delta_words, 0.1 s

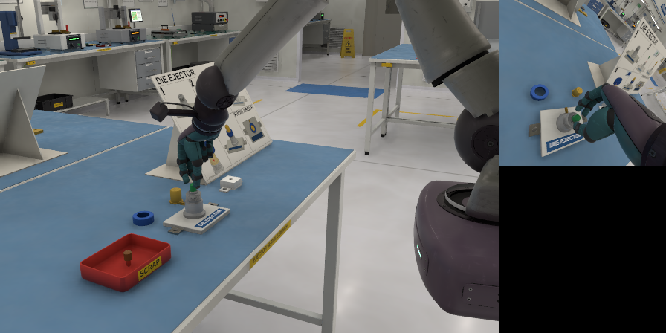R -121 354 956, 0 100 0, -44 0 90, 18, tips 15 28 124, 25 62 126, 6 61 125, -10 42 57, -22 41 51. Base. Camera 444, 0 32 95, 100 1 0

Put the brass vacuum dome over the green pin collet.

R left 4 up 23 away 7 ccw 1 open 21t500492500i499512500m500514501r500497504l500498505
